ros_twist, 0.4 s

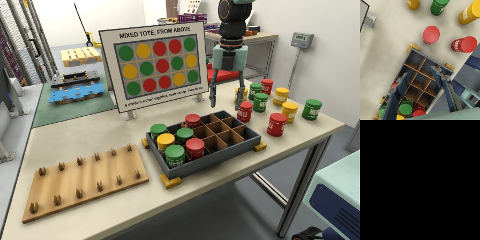R 468 65 122, 0 0 -100, -70 -71 0, 68. Base. Camera -17 454 436, 77 -35 -53, -43 -90 -4

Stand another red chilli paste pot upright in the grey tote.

twist: {linear: {x: 0.044, y: -0.214, z: -0.016}, angular: {x: 0.01, y: -0.02, z: 0.00}}
gripper: {position: 0.068}
cmd_vel: {linear: {x: 0.000, y: 0.000}, angular: {z: 0.000}}
